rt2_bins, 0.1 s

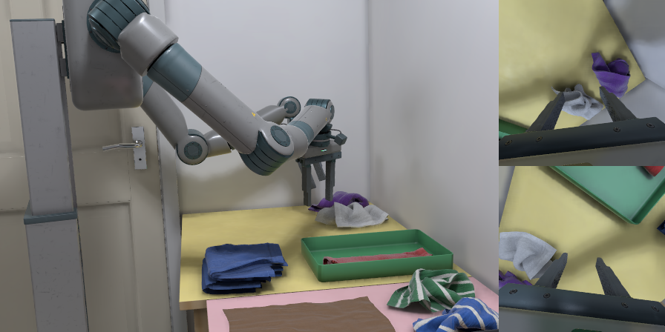R 614 -47 877, 1 12 -99, -98 -22 -4, 67. L 701 159 884, 29 -15 -95, 71 70 10, 82. Base. Camera -44 -1545 1267, 29 94 -17, 95 -30 -5

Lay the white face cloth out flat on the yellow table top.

0 138 126 126 130 129 117 138 121 122 122 121 122 135 105 128 128 128
